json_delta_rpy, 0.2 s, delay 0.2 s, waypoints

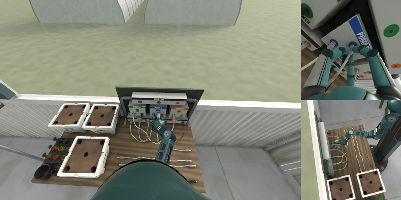R 577 -115 999, 96 -14 -23, -1 -87 48, 12, tips 0 -15 153, 11 6 153, -14 8 152. Base. Camera 108 -8 1694, 67 -7 -74, -10 -100 0

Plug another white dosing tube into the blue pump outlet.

{"arm": {"position": {"x": 3.8, "y": -0.5, "z": 1.2}, "grip": 0.21, "thumb": {"thumb_x": 0.0, "thumb_y": 32.0, "thumb_z": -21.9}, "index": {"index_x": -34.5, "index_y": -20.1, "index_z": -31.9}, "middle": {"middle_x": 36.9, "middle_y": -21.5, "middle_z": -32.2}}, "base": {"forward": 0.3, "left": 0.0, "turn_left": 0.0}}
